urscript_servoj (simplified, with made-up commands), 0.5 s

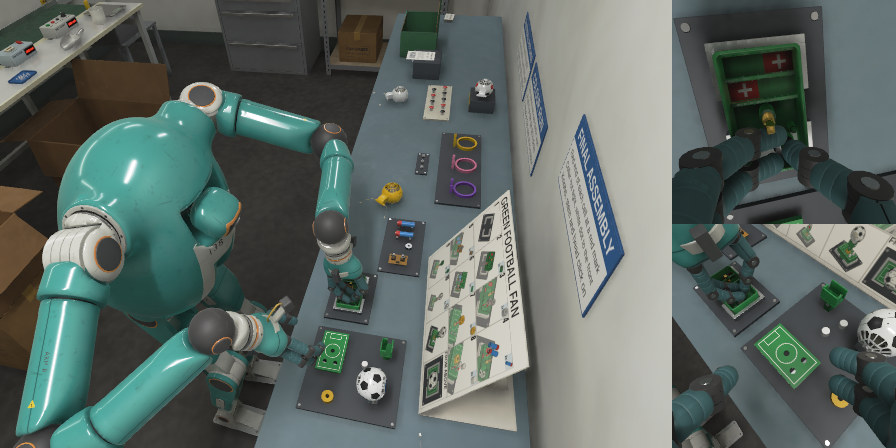R joints 24 71 -5 133 -100 67 -88, 408 -215 152, 41 50 -77, 77 -64 -1, 68, tips 0 -43 146, 12 42 146, -12 42 146. L joints 84 25 -69 91 -114 90 71, 464 -29 44, 16 0 -99, 97 -16 16, 0, tips 0 7 145, 12 -6 146, -12 -7 146. Torso joints 470. Base. Camera 618 -634 936, -20 67 -72, 97 23 -6
right: servoj([0.4231, 1.2426, -0.0923, 2.3254, -1.7420, 1.1760, -1.5429])
right: rq_move(118)
right: set_thumb([0.000, -0.043, 0.146])
right: set_index([0.012, 0.042, 0.146])
right: set_middle([-0.012, 0.042, 0.146])
left: servoj([1.4609, 0.4363, -1.2012, 1.5899, -1.9927, 1.5706, 1.2471])
left: rq_move(255)
left: set_thumb([0.000, 0.007, 0.145])
left: set_index([0.012, -0.006, 0.146])
left: set_middle([-0.012, -0.007, 0.146])
set_torso([0.470])
set_base([0.000, 0.000, 0.0000])

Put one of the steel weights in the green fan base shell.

right: rq_move(117)
right: set_index([0.012, 0.042, 0.147])
right: set_middle([-0.012, 0.042, 0.147])
left: rq_move(243)
left: set_thumb([0.000, 0.012, 0.146])
left: set_index([0.012, -0.011, 0.147])
left: set_middle([-0.012, -0.011, 0.147])
